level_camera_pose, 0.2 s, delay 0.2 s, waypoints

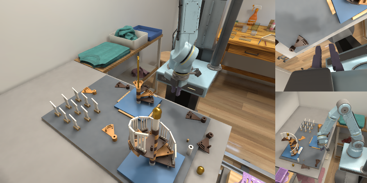R 178 462 550, 0 100 0, -57 0 82, 19. Base. Camera 566, -1 64 77, 100 1 0
R544615387500600500443500582019 B500500500

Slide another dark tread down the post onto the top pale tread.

R560627374500600500423500564019
